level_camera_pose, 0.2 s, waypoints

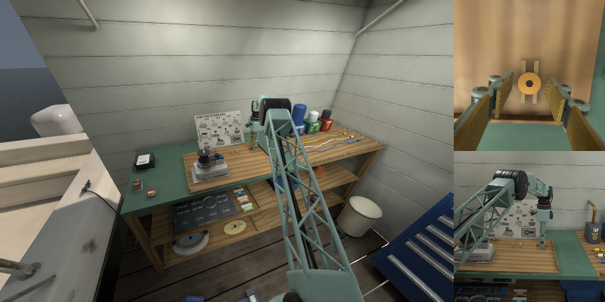R 226 678 1105, 0 100 0, -22 0 97, 58. Base. Camera 722, 0 55 83, 100 0 0
R557670526500600500478500597058 B500500500

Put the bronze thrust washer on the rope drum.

R557669526500600500478500597026
